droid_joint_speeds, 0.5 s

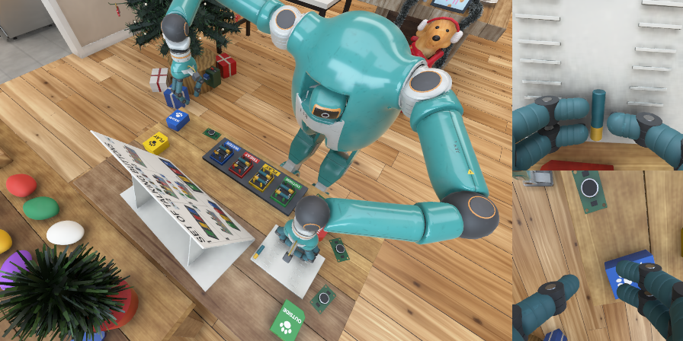R joints 76 104 -56 120 103 -83 39, 390 -381 132, 0 1 -100, 100 -1 0, 32, tips 0 -25 145, 12 24 147, -12 25 147. L joints 82 63 -66 99 -97 84 -27, 504 225 12, 0 -1 -100, 15 -99 1, 14, tips 0 16 130, 12 -15 131, -12 -15 131. Torso joints 437. Base. Camera 757 289 711, -43 -39 -82, -70 71 4

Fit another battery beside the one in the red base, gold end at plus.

[0.00, 0.00, 0.00, 0.00, 0.00, 0.00, 0.00, 0.74, 0.000, 0.000, 0.000, 0.000, 0.000, 0.000, 0.000, 0.000, 0.000, 0.00, 0.00, 0.00, 0.00, 0.00, 0.00, 0.00, 0.97, 0.000, -0.008, 0.000, 0.000, 0.011, -0.001, 0.000, 0.009, 0.000, 0.000, 0.000, 0.000, 0.000]
